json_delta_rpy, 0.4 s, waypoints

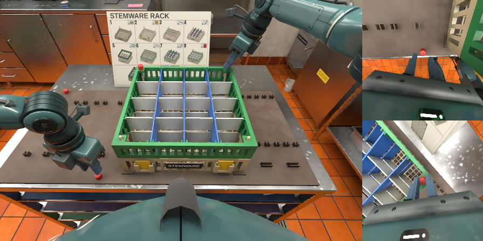R 674 -167 172, 17 29 -94, 86 -51 0, 17. L 331 238 69, 0 0 -100, -27 -96 0, 28. Base. Head 0 48. Camera 108 0 504, 67 0 -74, 0 -100 0

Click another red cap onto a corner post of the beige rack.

{"right": {"position": {"x": 0.2, "y": 0.1, "z": -13.4}, "grip": 0.00}, "left": {"position": {"x": 0.1, "y": 0.0, "z": 0.1}, "rotation": {"roll": -0.1, "pitch": -0.5, "yaw": 0.0}}, "base": {"forward": -0.5, "left": 0.3, "turn_left": 0.0}, "head": {"pan": 0.1, "tilt": -0.1}}
